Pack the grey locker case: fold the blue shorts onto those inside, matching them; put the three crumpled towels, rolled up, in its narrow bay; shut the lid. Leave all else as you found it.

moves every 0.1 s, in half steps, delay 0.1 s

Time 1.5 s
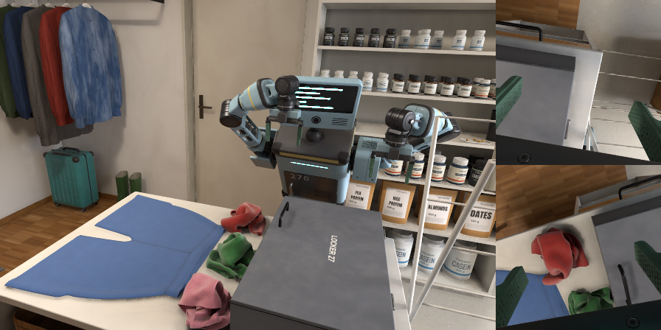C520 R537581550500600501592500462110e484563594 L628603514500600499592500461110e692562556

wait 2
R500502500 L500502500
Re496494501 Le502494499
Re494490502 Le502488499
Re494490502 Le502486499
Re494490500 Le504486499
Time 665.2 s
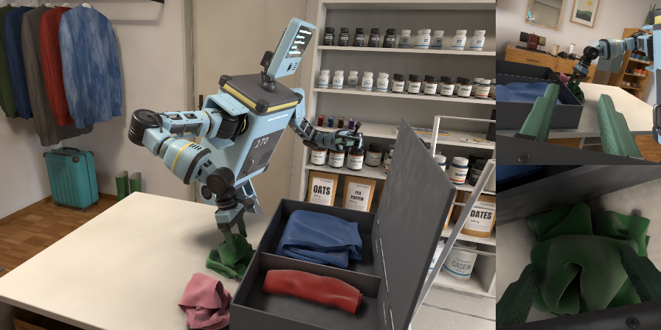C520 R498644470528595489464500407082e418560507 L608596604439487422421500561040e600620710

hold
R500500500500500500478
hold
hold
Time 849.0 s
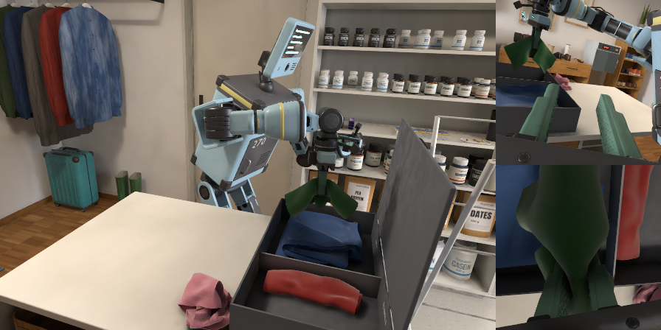C520 R557595469498599489490489401018e480548482 L606595600437486423423500563040e587639684

R487500435494510500500
R487500435490508501500
R485500435488508502500e505492503
R485502435484506503500e503494501
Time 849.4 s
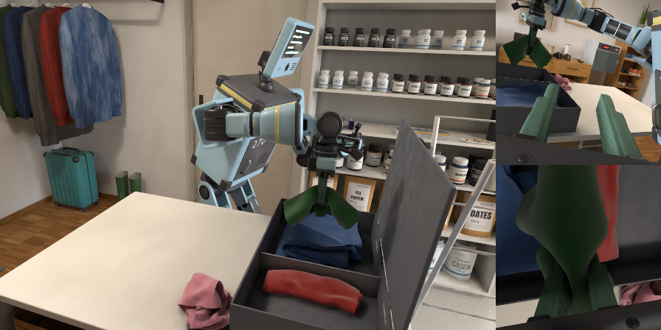C520 R554595455497599485484485402018e480549482 L606595600437486423423500563040e587639684

R487502435484506503500
R486506437484506503500
R486506439484506503500
R486508439485504505500
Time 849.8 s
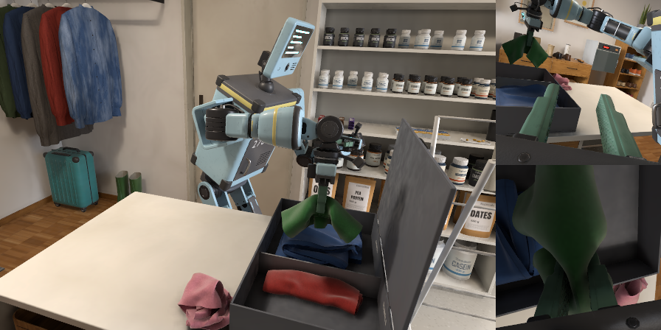C520 R551596440494597475480475405018e481549482 L606595600437486423423500563040e587639684

R487508441485504505500
R488508445484504503500
R487510447486506502500
R486512446486506502500
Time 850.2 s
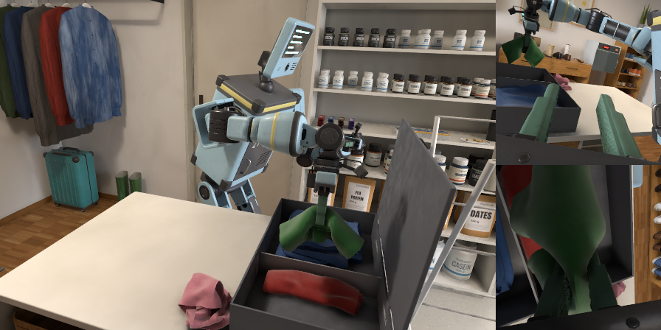C520 R548598428490593465478464409018e484551482 L606595600437486423423500563040e587639684

R487510447486504502500
R488508451486504502500
R488510451486504502500
R488510451489504504500
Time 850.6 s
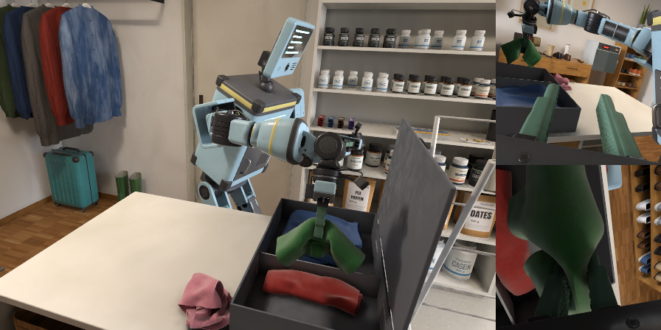C520 R545600416487590457475455414018e487553482 L606595600437486423423500563040e587639684

R487510454489504504506
R489508459488504502500
R494504475492502501500
hold
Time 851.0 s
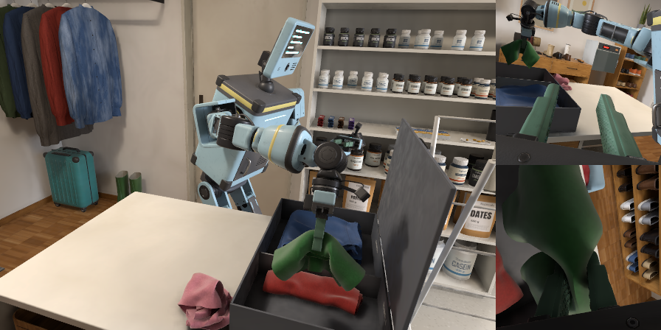C520 R542603406484586451474448419017e491555482 L606595600437486423423500563040e587639684

R500500500498500501500
hold
hold
hold
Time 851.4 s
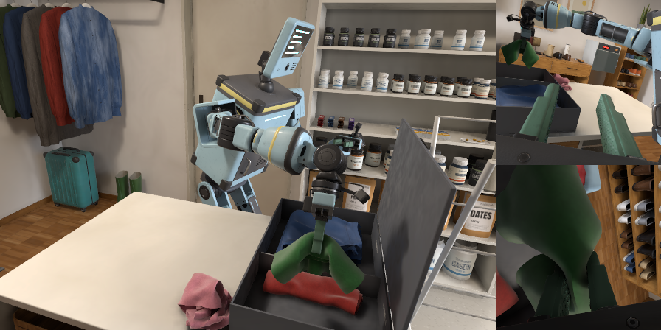C520 R542603405484585450474447419017e491555482 L606595600437486423423500563040e587639684

hold
hold
hold
hold
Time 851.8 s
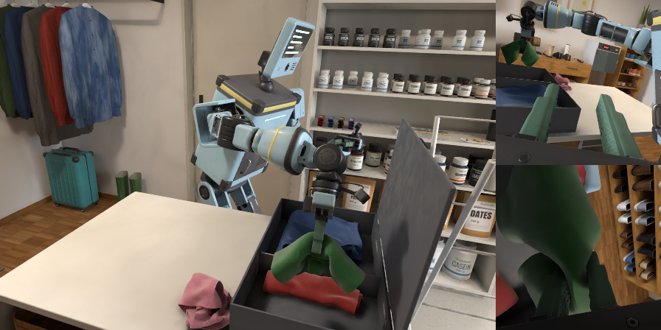C520 R542603405484585450474447419017e491555482 L606595600437486423423500563040e587639684

hold
hold
hold
hold
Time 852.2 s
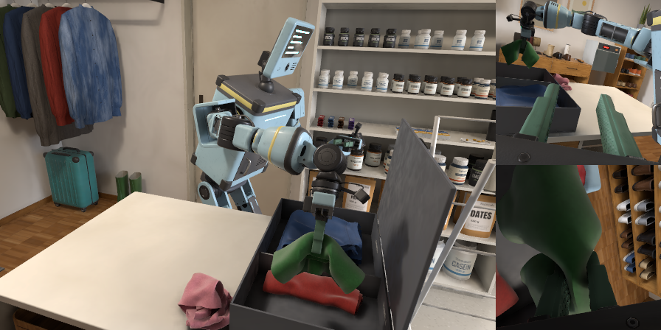C520 R542603405484585450474447419017e491555482 L606595600437486423423500563040e587639684

hold
hold
hold
hold
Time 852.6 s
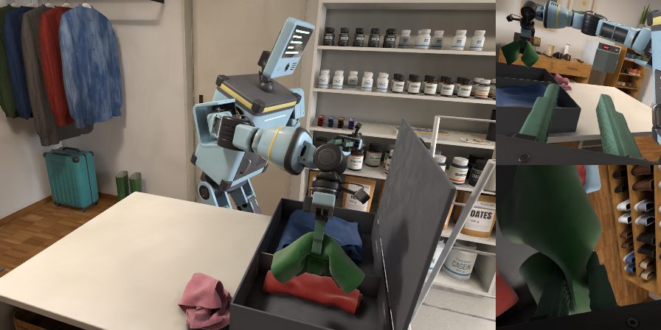C520 R542603405484585450474447419017e491555482 L606595600437486423423500563040e587639684

hold
hold
hold
hold
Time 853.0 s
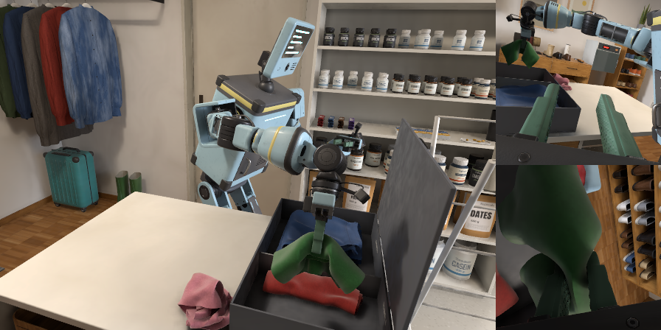C520 R542603405484585450474447419017e491555482 L606595600437486423423500563040e587639684

hold
hold
hold
hold
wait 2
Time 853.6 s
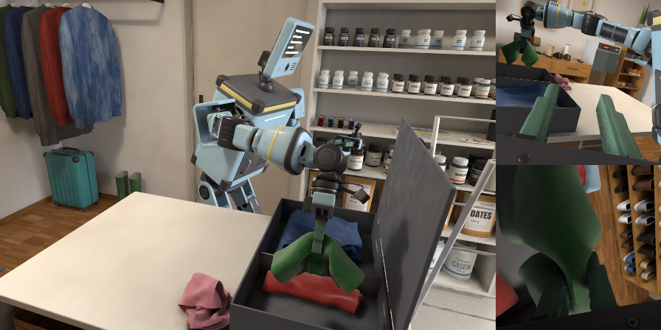C520 R542603405484585450474447419017e491555482 L606595600437486423423500563040e587639684

hold
hold
R497528490496502501500
R494556483494502502500
R494570481494500502500
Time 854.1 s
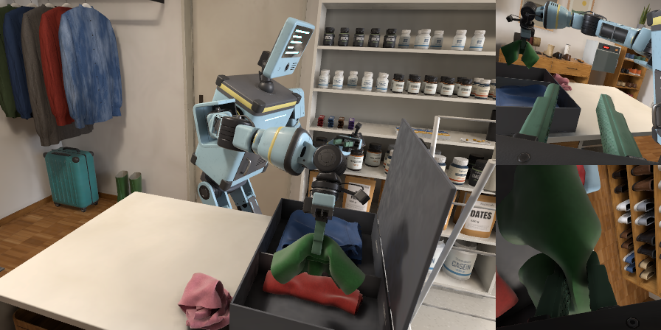C520 R542605404483585449473447420017e492557482 L606595600437486423423500563040e587639684

R494566483494500502500
R493564485494500502500
R496560487
R497556490496500499500
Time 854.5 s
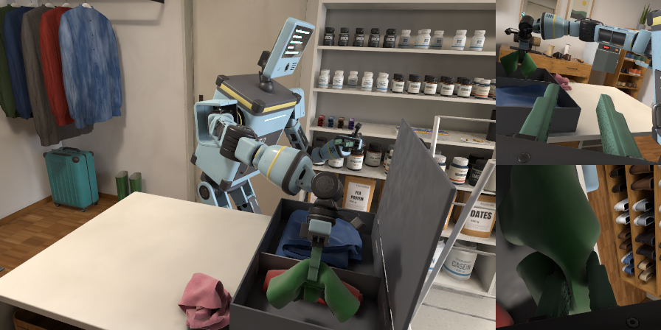C520 R541620401482582446474443422017e494564482 L606595600437486423423500563040e587639684

R499552496
R501544502500500500500
R502534506504500499500
R502520506
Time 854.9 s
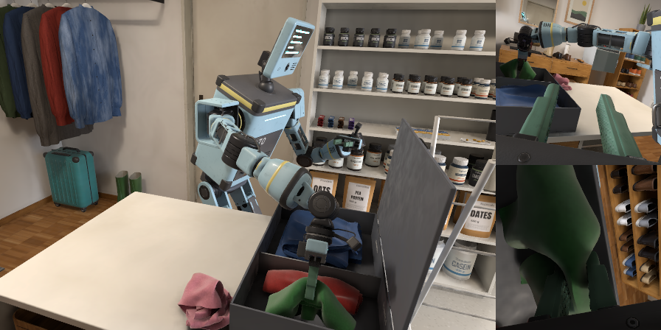C520 R540632400482582446474443422017e496570483 L606595600437486423423500563040e587639684

hold
hold
hold
hold
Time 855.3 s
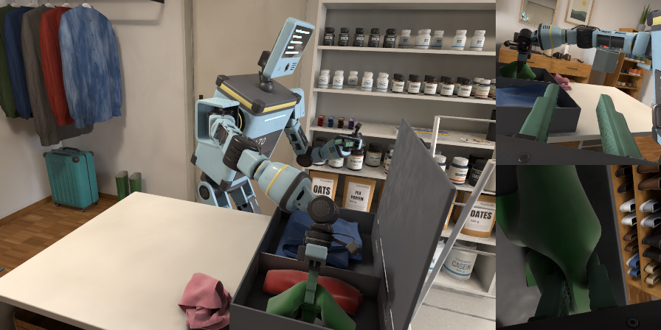C520 R541634400482583447474444421017e496572483 L606595600437486423423500563040e587639684

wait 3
R502514506504498499500
R504528513508498498500
R504534518508500498500
R506532517508500498500
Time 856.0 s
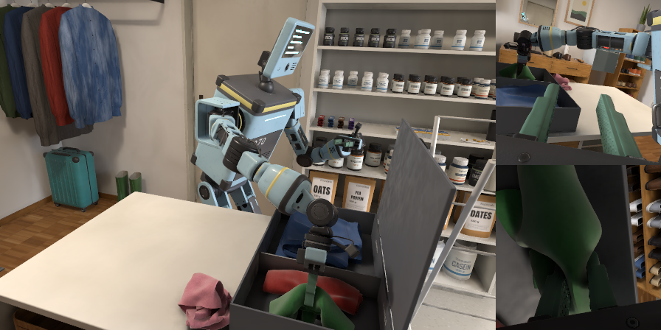C520 R541638402484585450474447419017e496573483 L606595600437486423423500563040e587639684

R506530517511500496500
R506528519513500496500
R506528519513500496500
R506526517513500496500
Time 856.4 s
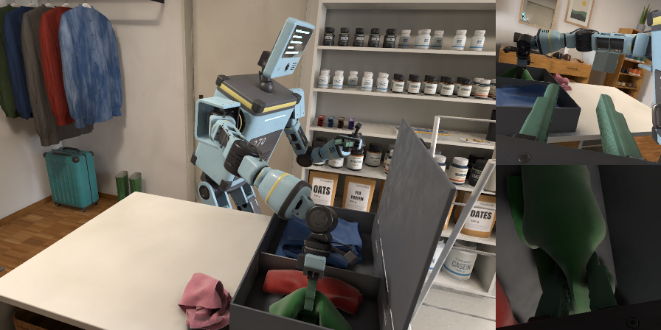C520 R542645406486589457473455415017e497576484 L606595600437486423423500563040e587639684

R506522517515500495500
R504522520515500495500
R507520521513500496500
R507516521513500496500
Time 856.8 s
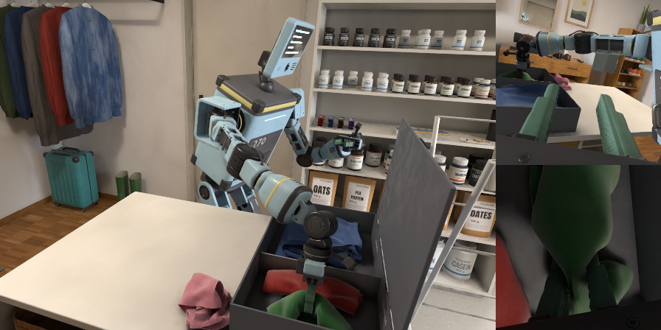C520 R544650410489594466471465411017e499579485 L606595600437486423423500563040e587639684

R506514519514500498500
R504512520514500498500
R506512519513500496500
R506512517511500496500
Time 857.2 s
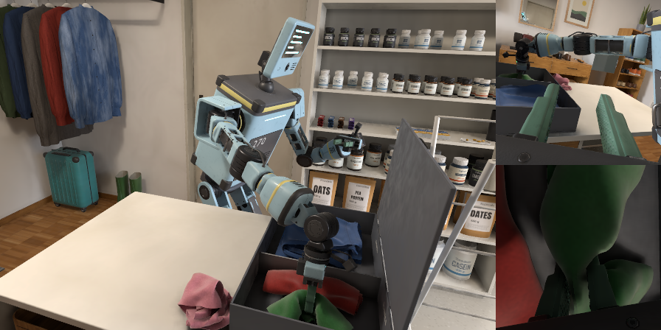C520 R545653414492596475470474408017e501581486 L606595600437486423423500563040e587639684

R503512516510500497500
R502512514510500497500
hold
R502508506
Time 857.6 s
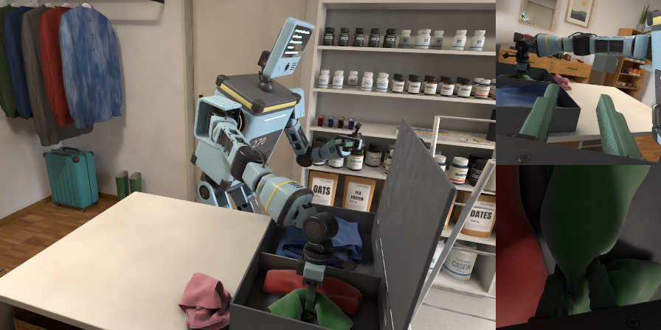C520 R546654417494598481470480407017e502581486 L606595600437486423423500563040e587639684

hold
hold
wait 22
R498508501504500501510
R496508499504500501521
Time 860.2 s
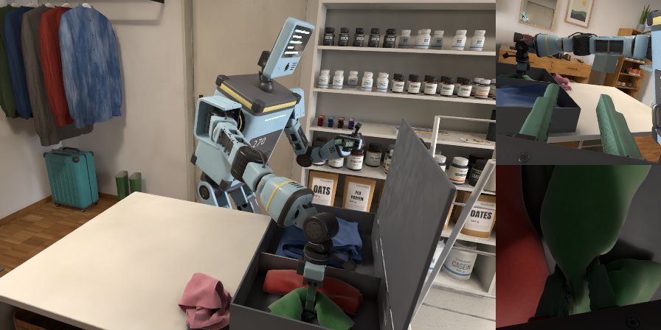C520 R546654417494598481470480407017e502581486 L606595600437486423423500563040e587639684

R497506497
R496502493502500499529
R496494495
R497484497502500499531
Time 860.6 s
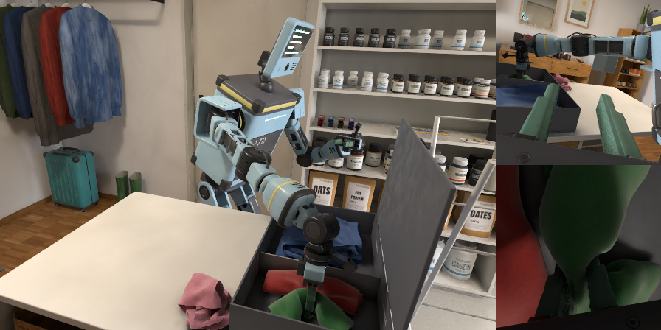C520 R546653416494598482470481407017e506582488 L606595600437486423423500563040e587639684

R498466501
R500452506500500500505
R501444510
R504442511499500498508
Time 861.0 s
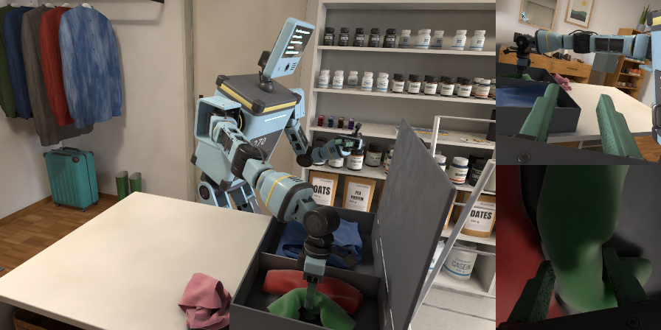C520 R545647416494598483470482406050e501578485 L606595600437486423423500563040e588639684

R499446509499498492500e449460481
R492452507499498485510e437464481
R487456506498498482500e424470487
R486454509498496480511
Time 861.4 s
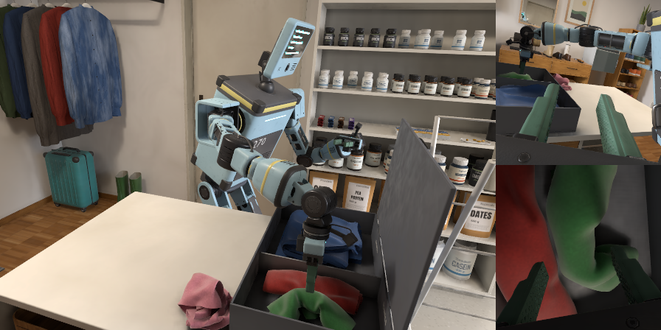C520 R545635418500598482470483406068e489569481 L606596600437486423423500563040e588639684

R484456509497496478500
R482458510496496476506
R480460511496496474500
R477462512494496470505
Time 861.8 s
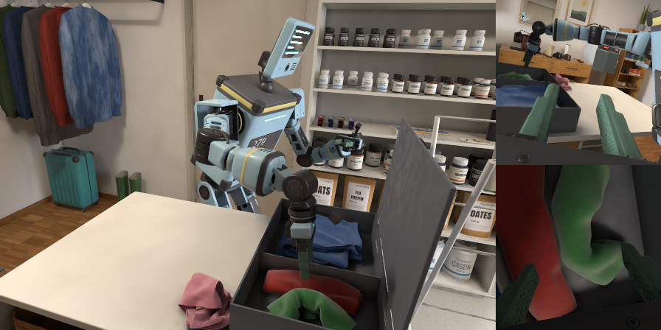C520 R541625420516596479469485406086e472565480 L606595600437486423423500563040e588639684

R474464511494496468500
R472462511494496468506
R470464512494496468500
R468468513492496469505
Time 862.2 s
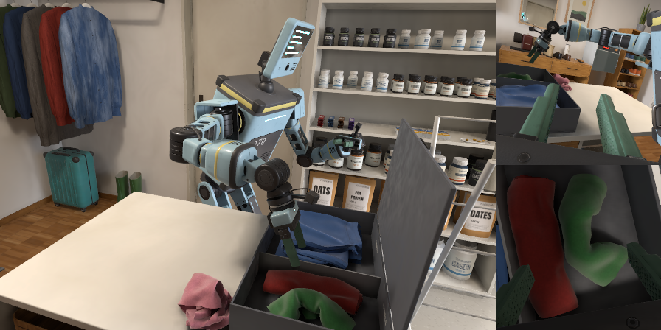C520 R536616422538589475469487406097e452565483 L606595600437486423423500563040e588639684

R468472511493496471500
R468474511493496471504
R468478511495496472500
R466482511496496474504
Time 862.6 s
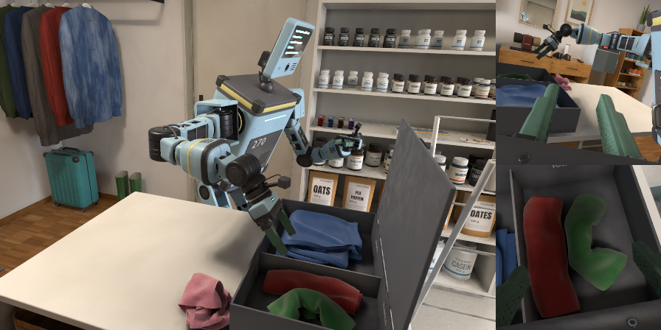C520 R529610425558576471469488406106e435567489 L606595600437486423423500563040e588639684

R468486511494496477500
R470490510495498478500
R481494506498498486500
hold
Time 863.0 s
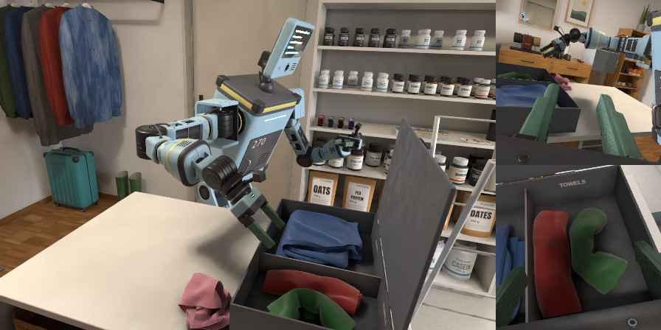C520 R521606427571563470469490406110e424568496 L606595600437486423423500563040e588639684

R502500499500500500500
hold
hold
R508502493503508501494
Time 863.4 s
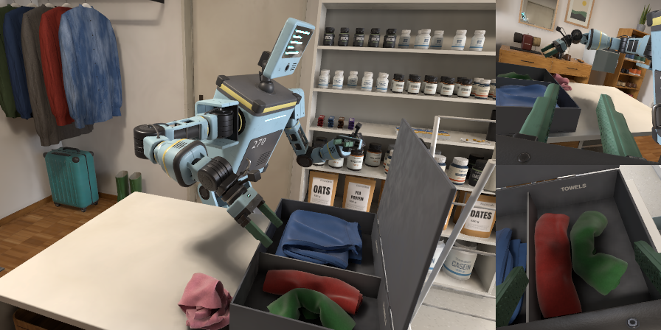C520 R521606427573561470469490405110e423568497 L606595600437486423423500563040e588639684

R518504486506516504488
R522504484506522504500
R520506485506522504494
R520508485508522504500
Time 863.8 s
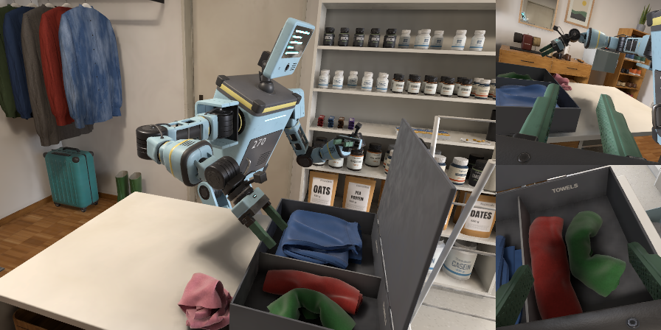C520 R524607425568564465460493409098e427568494 L606595600437486423423500563040e588639684

R520508483508522506493
R520510483506524506500
R520512485506524506492
R518514486506524506500
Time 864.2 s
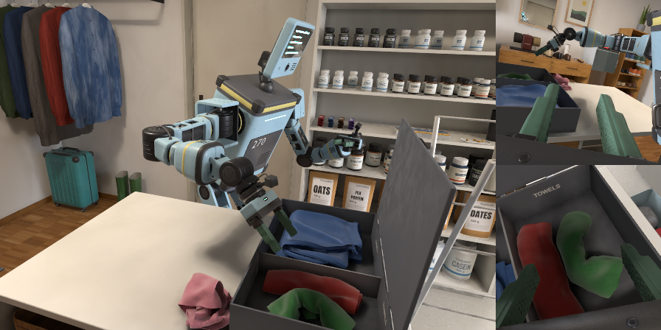C520 R528609421559569457445496417085e433568491 L606595600437486423423500563040e588639684

R518514484506526506493
R518516484508528506500
R518516484508528506491e542494482
R518518484508528506500e545492483
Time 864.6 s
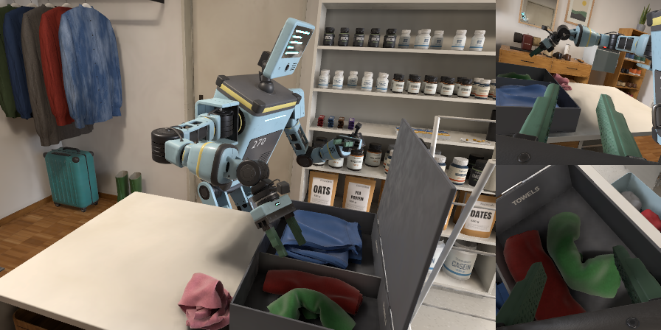C520 R532612418546574451430497429070e441568486 L606595600437486423423500563040e588639684

R517520482508528506492
R515524482508528506500
R516524484508528506491
R514524485509530508500
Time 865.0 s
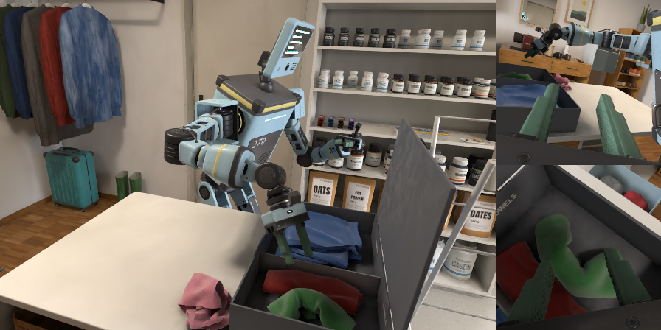C520 R536616414532579448416498445053e451567483 L606595600437486423423500563040e588639684

R514526485509530508491
R512526486509530508500
R510526486509530508494
R510526486506530504500
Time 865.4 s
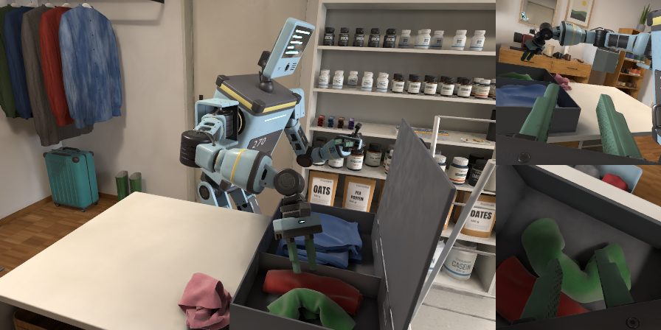C520 R539622411516584448406496465035e464568480 L606595600437486423423500563040e588639684

R510526486503530503496
R510526486500528500500
R511530484495528497497
R509532482495530497500
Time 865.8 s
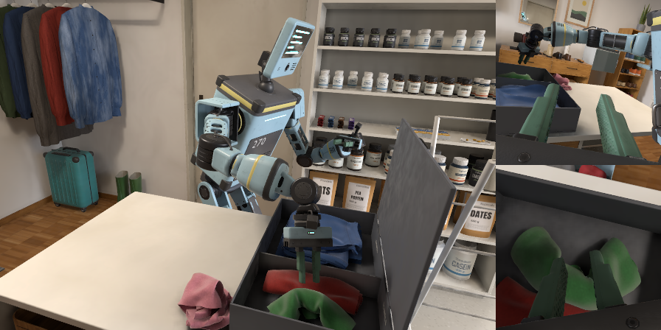C520 R542628408502586449401495487025e476570480 L606595600437486423423500563040e588639684

R508532485495530497496
R506534487495526497500
R506536487495526497497
R503536489495526497500
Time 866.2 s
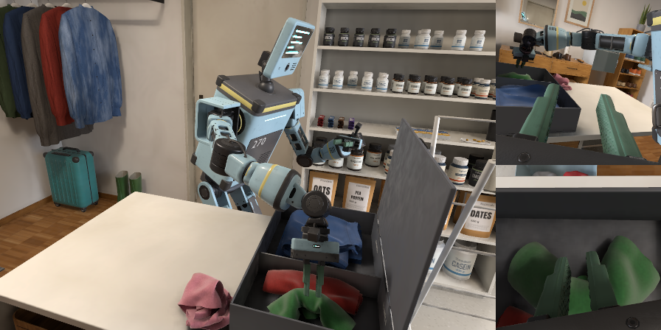C520 R543635405493584446400497509018e487574481 L606595600437486423423500563040e588639684

R501536489495524497500
R499536490496520499500
R499538492496516499500
R498538494
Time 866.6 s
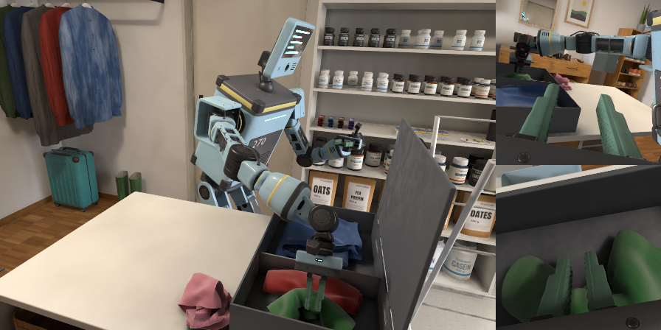C520 R543643402484582446404499527015e498580484 L606595600437486423423500563040e588639684

R498540494498502501500
R498542494498500501500
R499540496498500501500
R499524496
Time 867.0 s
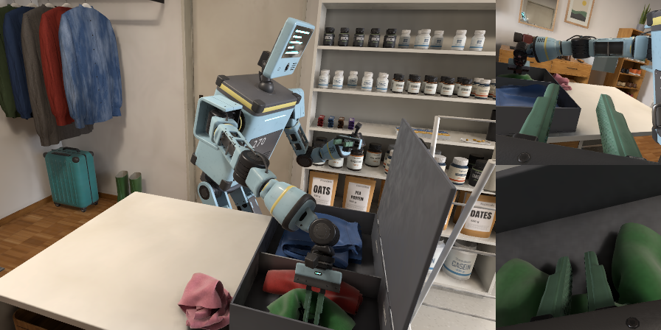C520 R543652401482582445405500531015e505586488 L606595600437486423423500563040e588639684

R502508499
R500502500498500501497
hold
R500500500
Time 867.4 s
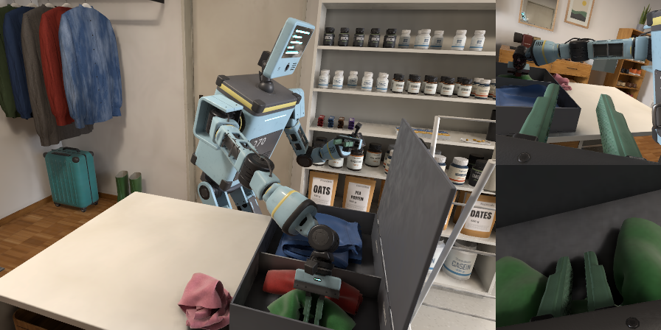C520 R543655401482581444405500531012e508588490 L606595600437486423423500563040e588639684

hold
hold
hold
R499500498502500499514
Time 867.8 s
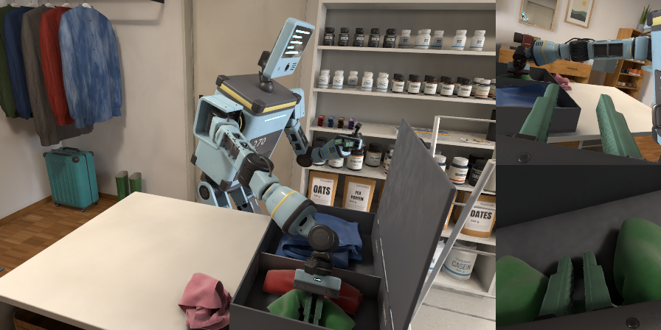C520 R543655401482581444405500531012e508588490 L606595600437486423423500563040e588639684

R499500498502500499530
hold
R501500502502500499531
hold
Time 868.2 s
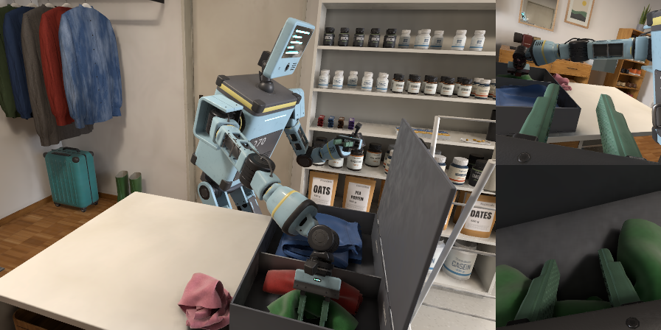C520 R543655401482581445405500531048e509589491 L606595600437486423423500563040e588639684

R501500502502500499518
hold
R501500502502500499518
R501500504
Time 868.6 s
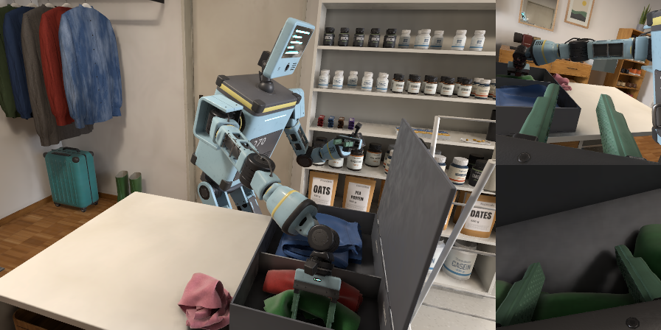C520 R543655401482582446405500531080e509589491 L606595600437486423423500563040e588639684

R501500504502500499516
R501502504504500499500
R501502504504500499506
R502500506504500499500
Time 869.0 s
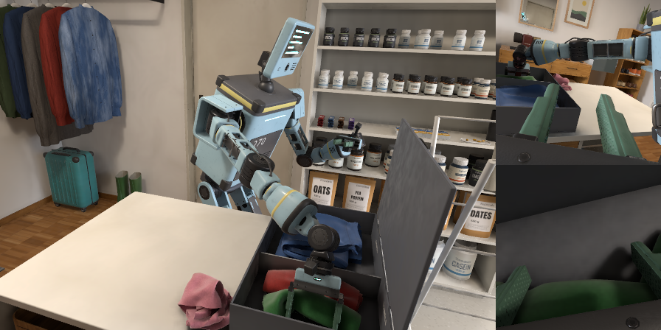C520 R544656402483584448405500531109e509588490 L606595600437486423423500563040e588639684

R502500508506500498500
R503500510508500498500
R504500511508500498500
R504500511508500498500
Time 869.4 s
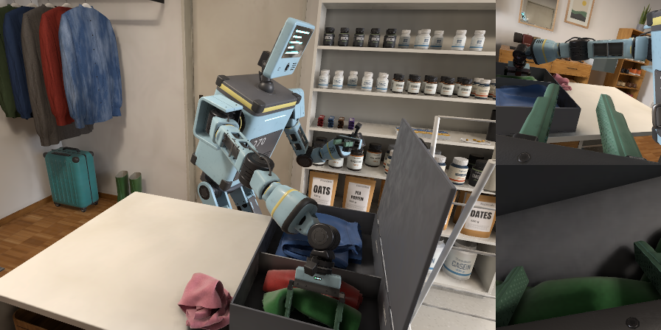C520 R544656404484586452405500531109e508588490 L606595600437486423423500563040e588639684

R504500513510500497500
R504500513510500497500
R504500511508500498500
R503502510506500498500
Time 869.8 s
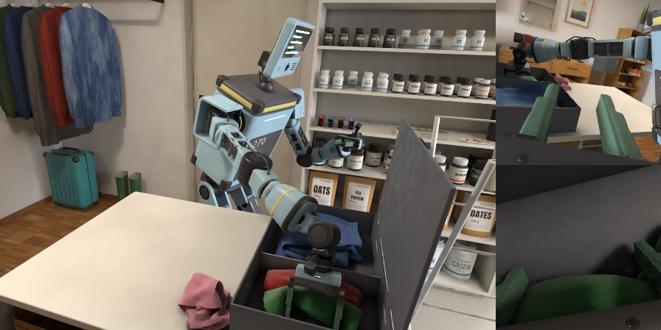C520 R545656406486589457405500531110e507587489 L606595600437486423423500563040e588639684

R502500508506500498500
R499500504
R501500502
hold
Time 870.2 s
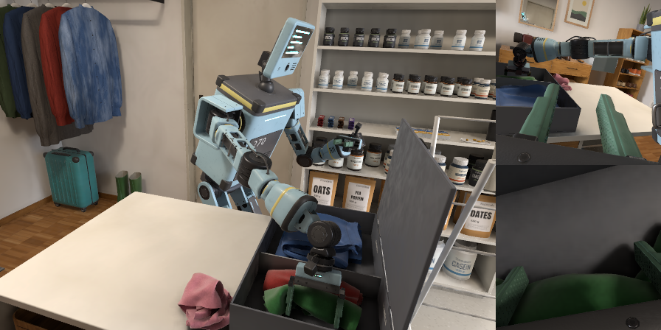C520 R545656408487591460405500531109e507586489 L606595600437486423423500563040e588639684

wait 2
R497500499
R494500496498500501500
R492500494
R490500495498500501500
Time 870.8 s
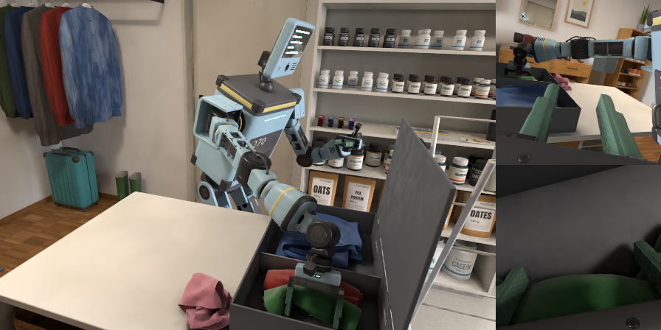C520 R545656407487590459405500531110e506586489 L606595600437486423423500563040e588639684

R490500495496500501500
R488500496
R488500496498500501500
R489500497498500501500
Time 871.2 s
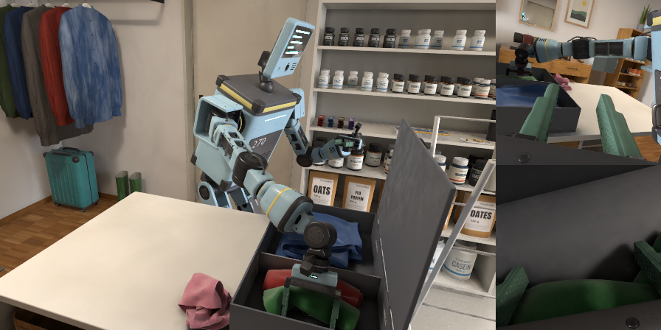C520 R542656406486590458405500531110e503586487 L606595600437486423423500563040e587639684

R489500497498500501500
R489500497498500501500
R489500499
R487500500498500501500
